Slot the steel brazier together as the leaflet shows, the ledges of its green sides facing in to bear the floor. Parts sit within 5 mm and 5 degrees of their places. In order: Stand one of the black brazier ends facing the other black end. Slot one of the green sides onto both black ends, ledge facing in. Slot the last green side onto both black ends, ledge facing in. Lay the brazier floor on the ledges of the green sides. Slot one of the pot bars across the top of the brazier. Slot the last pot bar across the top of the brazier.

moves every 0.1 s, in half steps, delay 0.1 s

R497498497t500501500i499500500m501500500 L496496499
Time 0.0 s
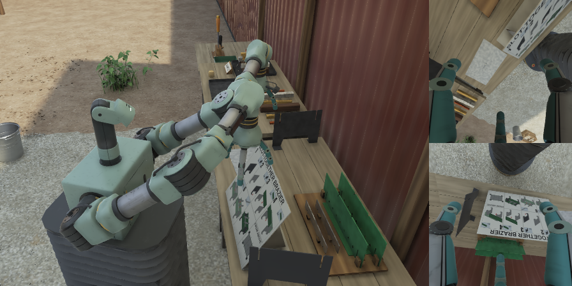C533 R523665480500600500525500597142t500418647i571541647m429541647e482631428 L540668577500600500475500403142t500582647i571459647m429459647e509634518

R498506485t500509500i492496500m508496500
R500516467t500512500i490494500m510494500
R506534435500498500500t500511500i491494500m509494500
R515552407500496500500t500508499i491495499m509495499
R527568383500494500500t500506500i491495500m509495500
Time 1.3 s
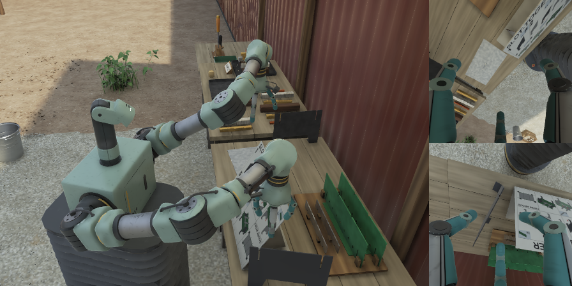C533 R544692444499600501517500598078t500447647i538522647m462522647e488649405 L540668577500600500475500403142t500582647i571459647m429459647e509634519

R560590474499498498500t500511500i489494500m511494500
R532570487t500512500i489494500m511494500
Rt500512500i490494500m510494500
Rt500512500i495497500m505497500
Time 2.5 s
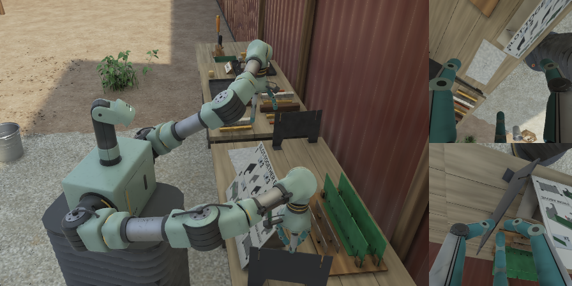C533 R557709439500600500516500599013t500482644i511506644m489506644e493660410 L540668577500600500475500403142t500582647i571459647m429459647e509634519

hold
hold
Ri502501501m498501501
hold
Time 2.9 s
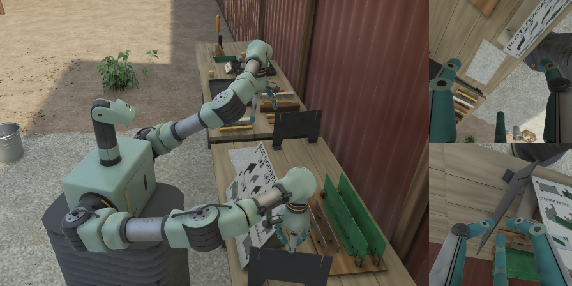C533 R556708439500600500515500599026t500479647i518510647m482510647e492660410 L540668577500600500475500403142t500582647i571459647m429459647e509634519

hold
R496508499
R496520499t500501499i498499499m502499499
R496536499t500501500i499500500m501500500
R496544499t500504500i496498500m504498500
R497546497t500504500i496498500m504498500
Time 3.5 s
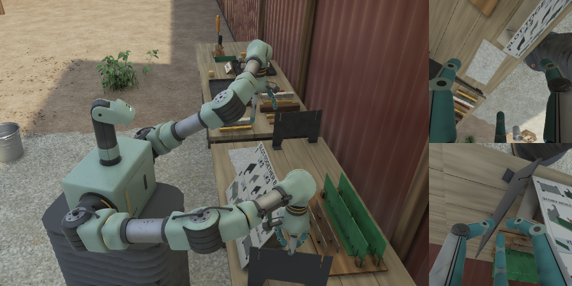C533 R556712439500600500516500599024t500480646i517510646m483510646e493661409 L540668577500600500475500403142t500582647i571459647m429459647e509634519

R497544497t500505500i496497500m504497500
R497536495t500505500i496497500m505497500
R497524495t500504500i496497500
R495514495t500505500i495498500m505497500
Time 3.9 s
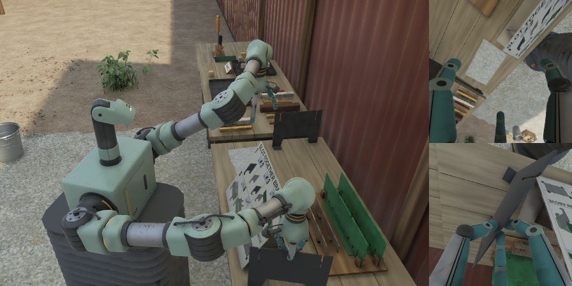C533 R557718439500600500515500599012t500486647i513507647m488507647e493666407 L540668577500600500475500403142t500582647i571459647m429459647e509634519

R495506497t500505500i495497500m505497500
Rt500505500i495497500m500499500
Rt500499500i495496499m499500499
Rt500505498i494495496m507495496
Rt500515491i482488486m521487486
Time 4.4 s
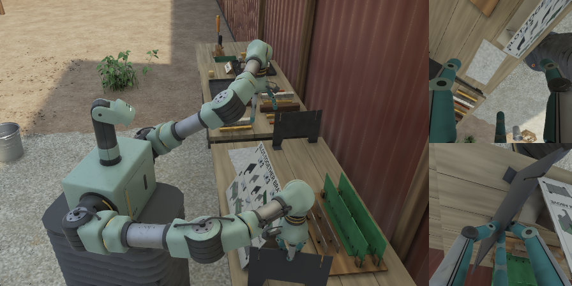C533 R556720439500600500516500599005t500490647i508506648m490507647e493667406 L540668577500600500475500403142t500582647i571459647m429459647e509634519

Rt500525484i473483476m530482476
Rt500527481i471481473m530481474
Rt500526482i471482472m529482473
hold
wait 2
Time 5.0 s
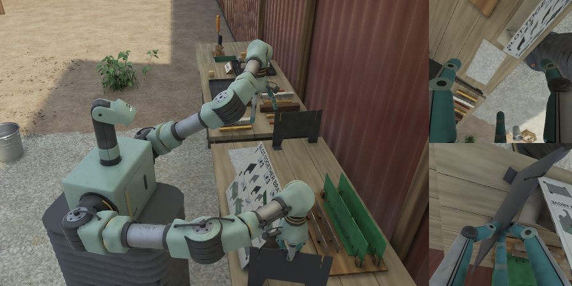C533 R556720439500600500516500599000t500492646i505505646m495505645e493667406 L540668577500600500475500403142t500582647i571459647m429459647e509634519

R497494497
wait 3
R493472494
R484450488500502500500
R463426466500508500500
R440408444500516500500e465454432
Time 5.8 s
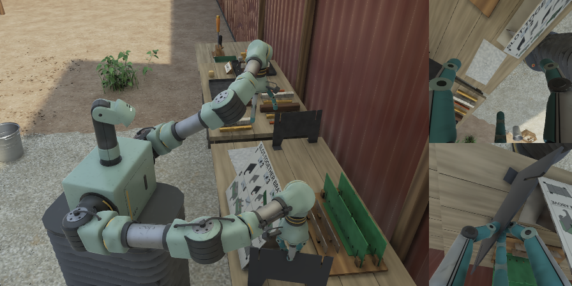C533 R556719438500600500516500599000t500492646i505504646m495505645e493666406 L540668577500600500475500403142t500582647i571459647m429459647e509634519

R414402421500524500500
R400406405500532500500
R394414396500538500500
R390420393500542500500
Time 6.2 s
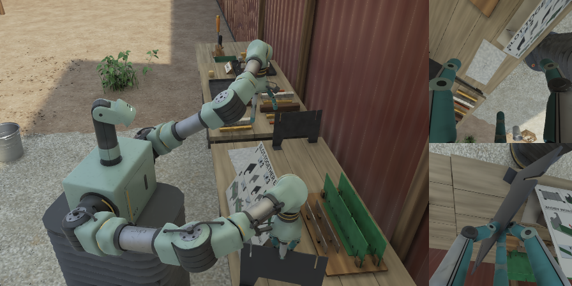C533 R547706429500600500525500597000t500492646i505504646m495505645e486659393 L540668577500600500475500403142t500582647i571459647m429459647e509634519

R390424395500544500500
R390424395500544500500
R391426397500542502500
R397428401500538502500
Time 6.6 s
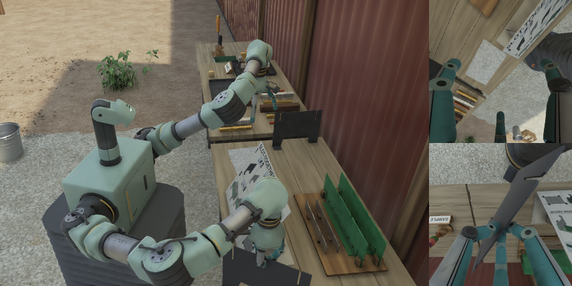C533 R531696413501600500545500589000t500492646i505504646m495504645e473654375 L540668576500600500475500403142t500582647i571459647m429459647e509634519

R409438416500530502500
R426448432500522500500
R451464457
hold
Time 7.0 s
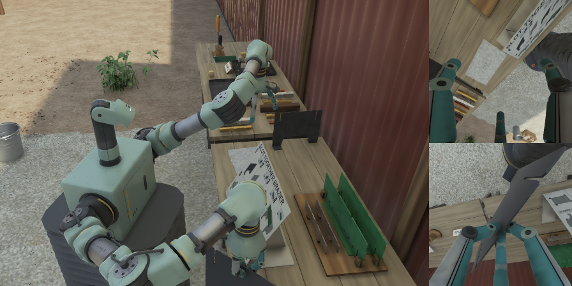C533 R517687399500600500560500580000t500492646i505504646m495504645e460650364 L540668576500600500475500403142t500582647i571459647m429459647e509634519

hold
hold
hold
hold
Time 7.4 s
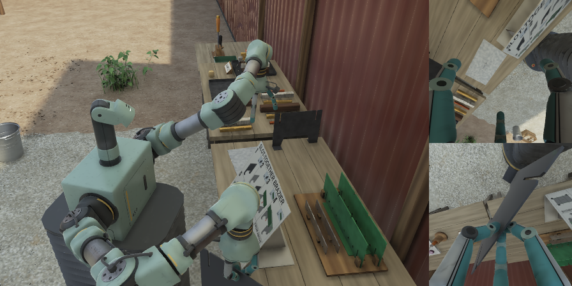C533 R514686396500600500562500578000t500492646i505504646m495505645e456649362 L540668576500600500475500403142t500582647i571459647m429459647e509634519

hold
hold
R497490505
R499492506
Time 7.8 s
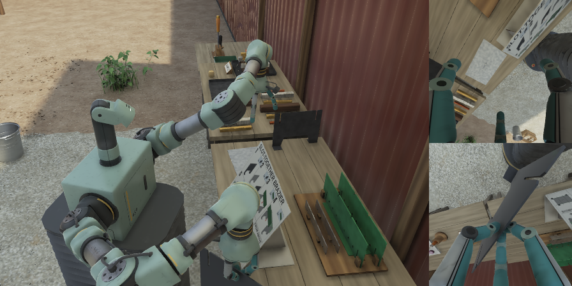C533 R514686396500600500562500578000t500492646i505504646m495505645e456649362 L540668576500600500475500403142t500582647i571459647m429459647e509634519

hold
hold
hold
hold
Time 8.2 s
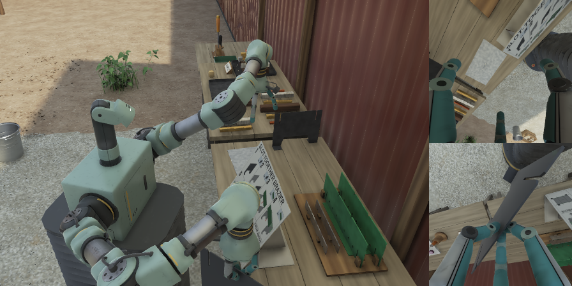C533 R515686396500600500562500578000t500492646i505504646m495505645e457649362 L540668576500600500475500403142t500582647i571459647m429459647e509634519

R495488503 L496496501
R495480503e507488506 L496486501e504494501
R497466503e507474506 L495474503e504480501
R497450503500500500500e507458506 L497456503e504464501
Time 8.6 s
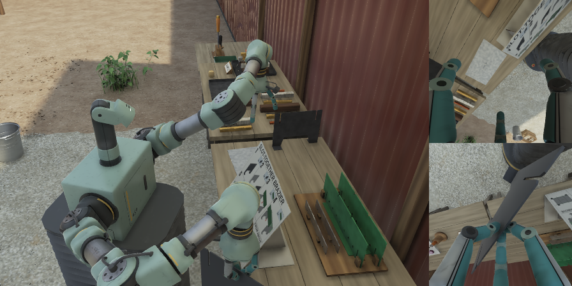C533 R514686396500600500562500578000t500492646i505504646m495505645e457649362 L540668576500600500475500403142t500582647i571459647m429459647e509634519

R497434503e506442508 L497442503e501450502
R495420503e504432509 L497428503e499440506
R496420501e504430509 L498428501e499438504
R498424501e504432507 L495432503e501440502
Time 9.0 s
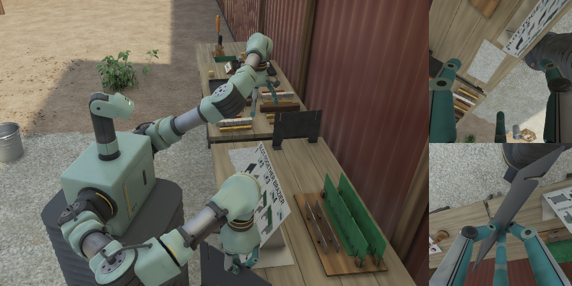C533 R515678396500600500562500578000t500492646i505504646m495505645e457642362 L540661576500600500475500403142t500582647i571459647m429459647e509627519

R498430501e505434505 L496436501e504442501
R498430501e507436506 L498438501e504444501
R497430503e505436505 L498438501e504444501
R497430503e505436505 L498436501e504444501
